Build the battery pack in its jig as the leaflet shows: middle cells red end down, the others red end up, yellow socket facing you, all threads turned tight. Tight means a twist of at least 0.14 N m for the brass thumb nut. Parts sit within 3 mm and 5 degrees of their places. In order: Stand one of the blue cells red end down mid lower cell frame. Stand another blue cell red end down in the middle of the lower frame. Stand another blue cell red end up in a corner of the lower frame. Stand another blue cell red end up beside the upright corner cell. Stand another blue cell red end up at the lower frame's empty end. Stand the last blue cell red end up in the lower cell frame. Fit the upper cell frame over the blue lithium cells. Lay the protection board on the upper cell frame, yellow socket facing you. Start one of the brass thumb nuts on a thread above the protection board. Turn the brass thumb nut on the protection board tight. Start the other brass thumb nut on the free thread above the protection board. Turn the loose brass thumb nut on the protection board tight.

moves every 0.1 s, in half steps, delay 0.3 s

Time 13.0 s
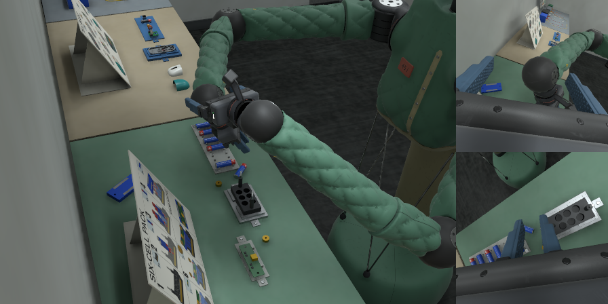C540 R517733539549585521500524403024e506690654 L491669509449525582585499553110e625721445

R494518525531560528500
R497522525530560526500
R497524523527560526500
R497530523526558527500e501484495
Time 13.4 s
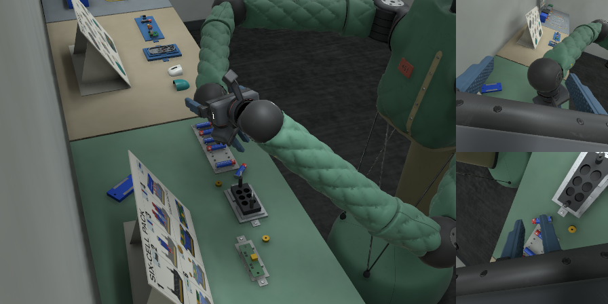C540 R515736543542588523453543423024e506680657 L491669509449525582585499553110e625721445

R496536524527560528500
R493536523527562528500
R496540524524562528500
R495542522522560529500
